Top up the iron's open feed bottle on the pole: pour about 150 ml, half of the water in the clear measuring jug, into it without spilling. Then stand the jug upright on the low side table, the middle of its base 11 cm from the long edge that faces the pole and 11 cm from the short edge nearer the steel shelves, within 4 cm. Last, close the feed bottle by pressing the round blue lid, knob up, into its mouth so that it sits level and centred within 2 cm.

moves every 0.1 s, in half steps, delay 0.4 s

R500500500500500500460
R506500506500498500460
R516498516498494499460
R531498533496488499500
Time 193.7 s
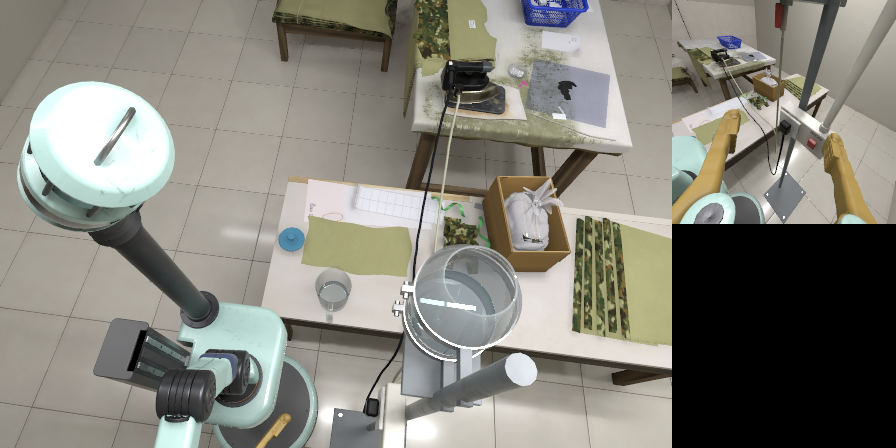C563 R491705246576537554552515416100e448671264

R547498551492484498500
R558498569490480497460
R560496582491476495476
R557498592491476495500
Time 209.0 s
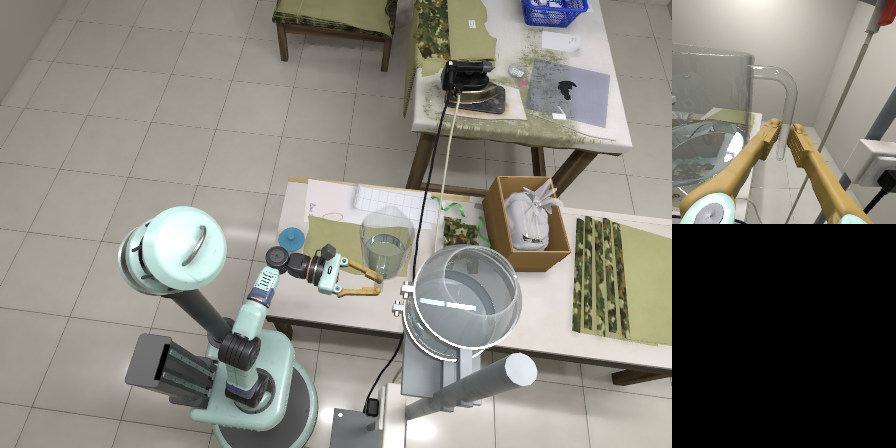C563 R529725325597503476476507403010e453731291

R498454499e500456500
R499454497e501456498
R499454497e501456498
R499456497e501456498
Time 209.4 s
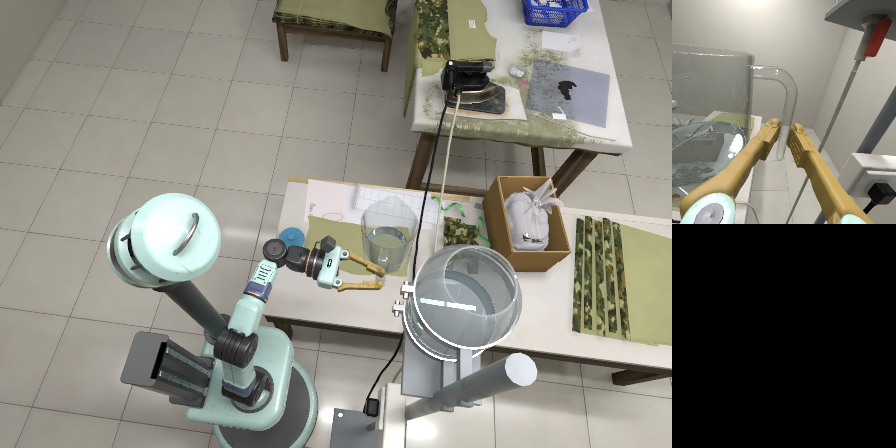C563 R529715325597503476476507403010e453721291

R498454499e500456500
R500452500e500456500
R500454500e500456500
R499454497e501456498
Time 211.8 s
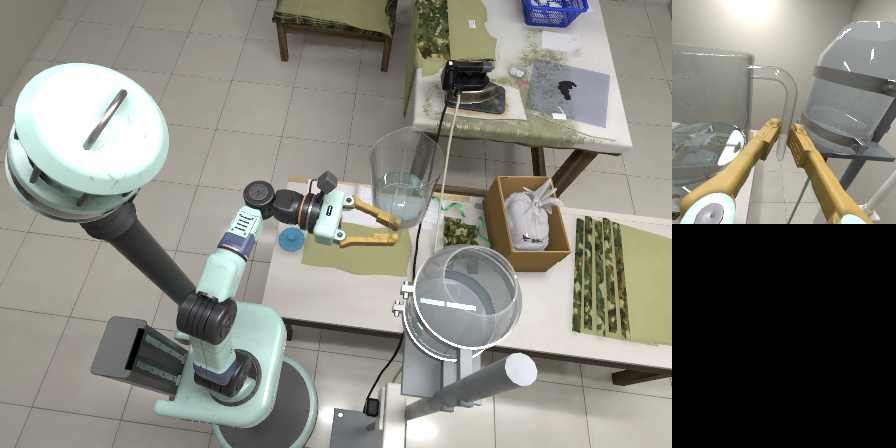C563 R529658325597503476476507403010e453665291

R498456499e499456497
R498460499e499456497
R499468497e499458497
R499474497e499470497
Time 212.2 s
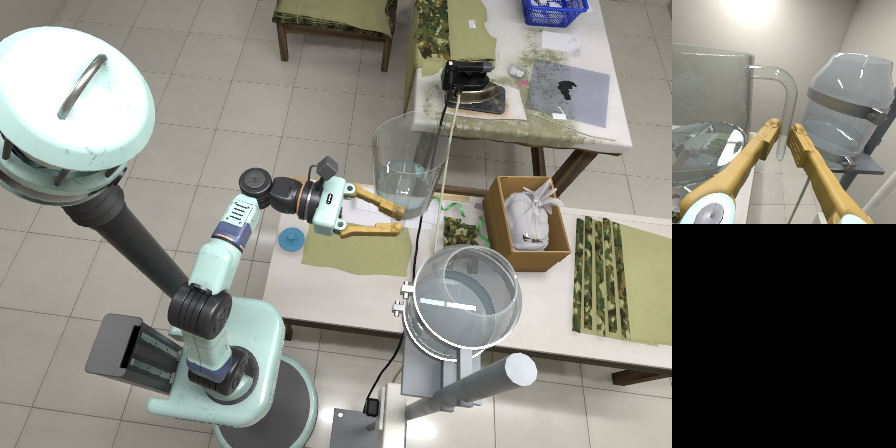C563 R529649325597503476476507403010e453655291

R499480497e499482497
R498486499e500492500
hold
hold
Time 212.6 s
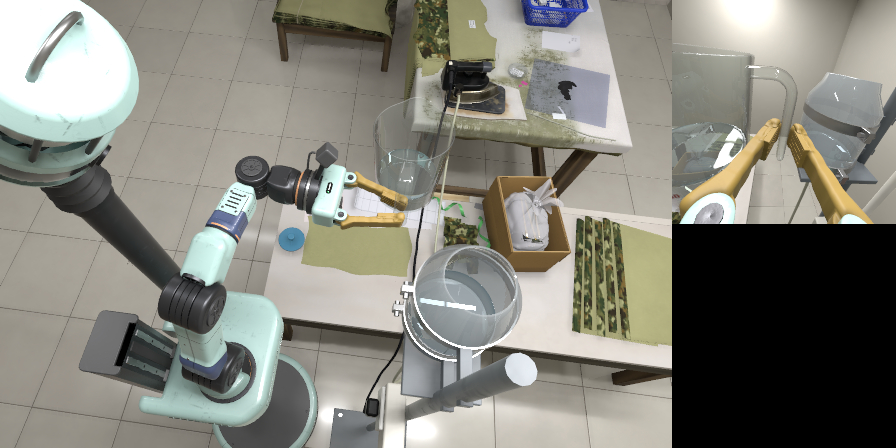C563 R529642325597503476476507403010e453646291

hold
hold
R497490497e499492497
R497476497e499478497
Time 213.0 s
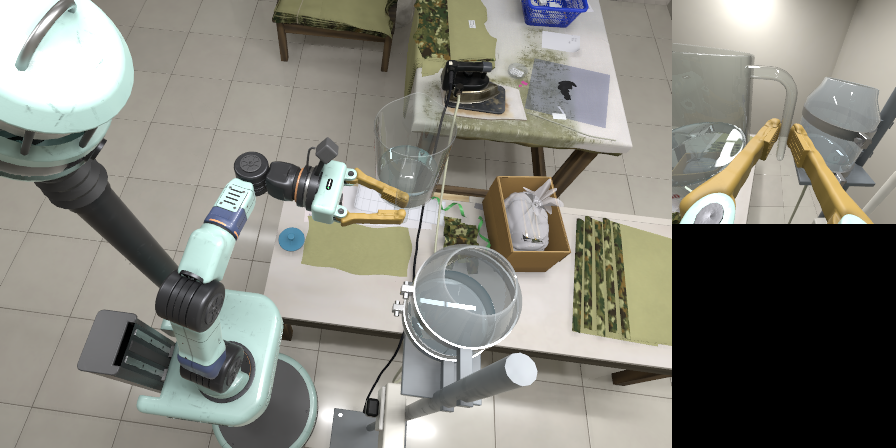C563 R529640325597503476476507403010e453644291

R499462497e499464497
R499458497e500460500
R499466497e500466500
R498480499
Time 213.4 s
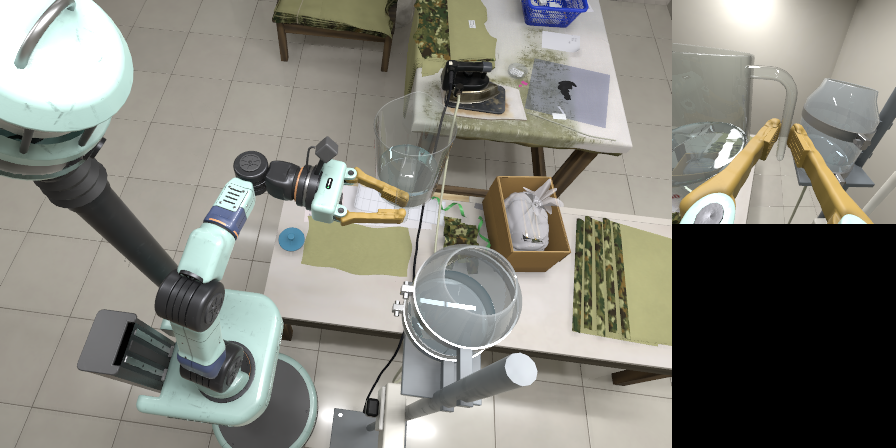C563 R529639325597503476476507403010e453643291

R498492499
hold
hold
hold
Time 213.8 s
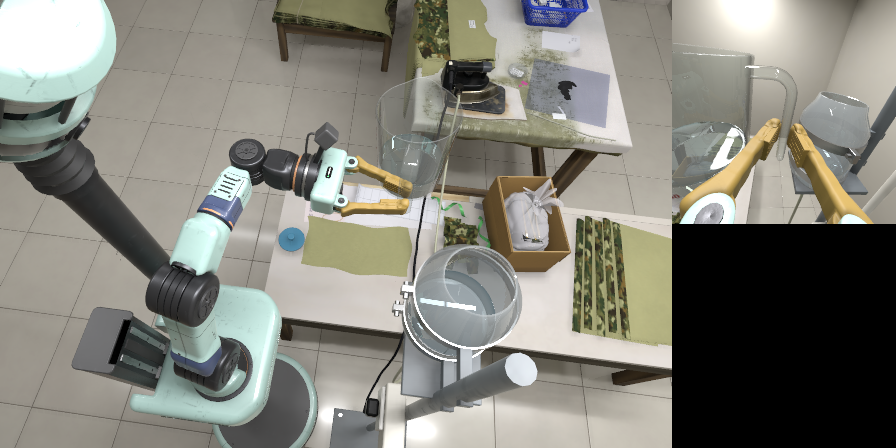C563 R529632324597503476476507403010e453636291

R495490488
R491480476503504499500
R487468462502508501500
R483456448502512501500
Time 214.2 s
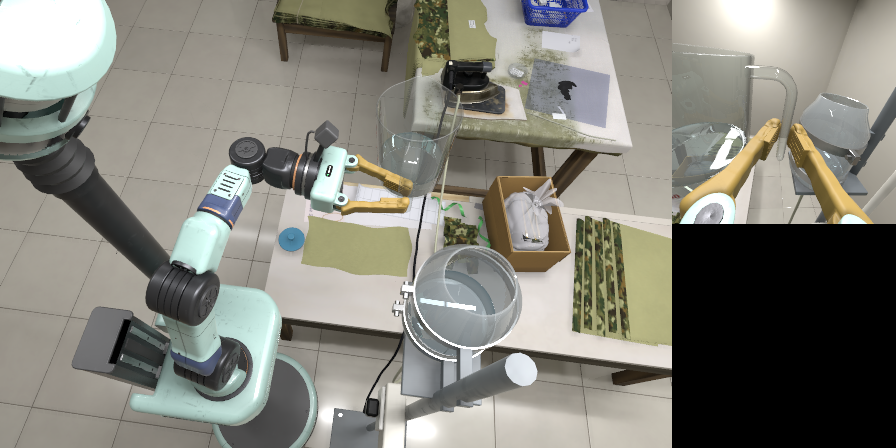C563 R529632325597503476476507403010e453635291

R478444432501516498500
R473434422501518498500
R472430417500520500500
R471430415498520499500
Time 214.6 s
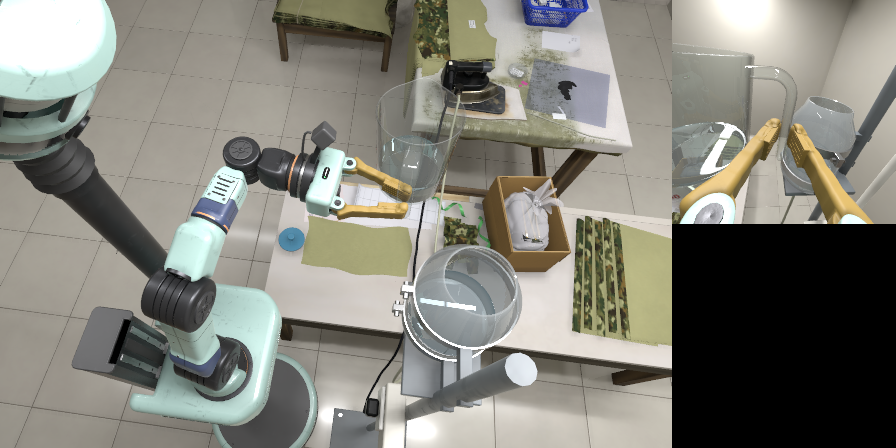C563 R527627319596504472472506404010e453635289

R471430415499520497500
R472428417499520497500
R470430417498522499500
R468436416496522501500
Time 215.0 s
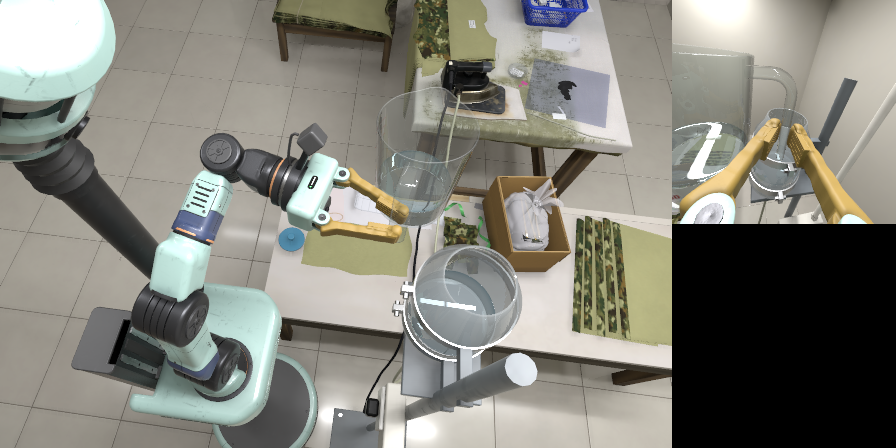C563 R522614303592505460460503408010e451634285

R466458424491526503500
R463482433486530506500
R461498443482530509500
R462508448482530511500
